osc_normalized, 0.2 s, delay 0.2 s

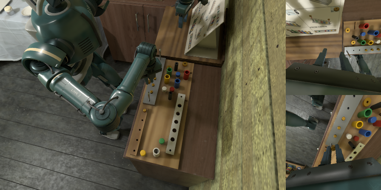R 401 -73 156, 0 -1 -100, 80 60 0, 14. L 505 268 231, 0 -1 -100, -29 -96 1, 42. Base. Camera 543 -554 917, -18 46 -87, 97 24 -7

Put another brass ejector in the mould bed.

[0.013, 0.273, -0.140, 0.000, 0.000, 0.000, 0.99, 0.000, 0.000, 0.000, 0.000, 0.000, 0.000, 0.24, 0.000, 0.000, 0.000]
